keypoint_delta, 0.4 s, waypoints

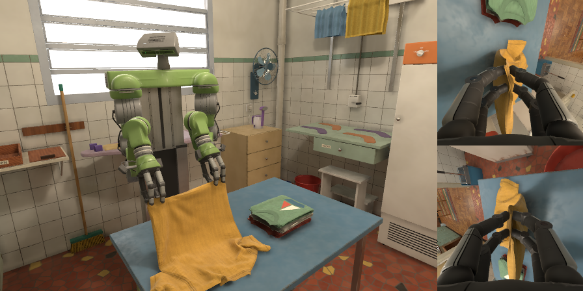R -213 393 796, 29 84 -46, -51 54 67, 0, tips 18 -7 147, 18 9 147, -18 8 147, -18 -7 148. L -12 394 948, 33 84 -44, 50 -55 -67, 0, tips 19 4 147, 18 -11 147, -18 -9 146, -18 7 148. Base. Camera 599, -1 26 97, 100 2 0

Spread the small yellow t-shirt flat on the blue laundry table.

R479539526491512515490509517t500531479i500456466m500458468r500545465 L480538527489514514487511515t500468477i500544469m500542470r500456466
